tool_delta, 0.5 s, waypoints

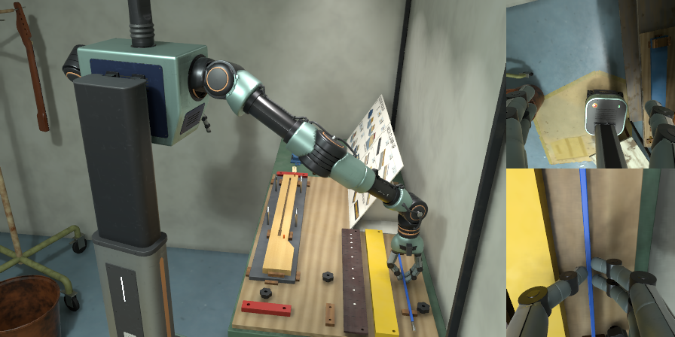R 449 896 1157, 5 100 -1, 99 -5 -16, 3, tips 0 -12 146, 12 8 147, -12 8 147. L -257 692 1896, 0 100 0, 92 0 -39, 126, tips 0 75 145, 12 -74 147, -12 -74 147. Base. Camera 936, 0 42 91, 100 0 0

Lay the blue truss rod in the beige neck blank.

R500500490500500500497t500524487i500484491m500484491 L500500500500500500500 B500500500
